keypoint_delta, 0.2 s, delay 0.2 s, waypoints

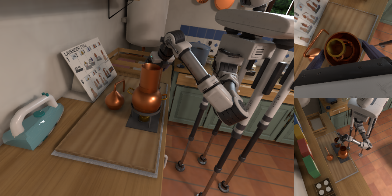R 72 306 800, -25 82 52, 90 0 43, 110. Base. Camera 524, 6 52 85, 99 -11 0

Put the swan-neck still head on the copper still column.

R507434475498502491502515482 B500499500
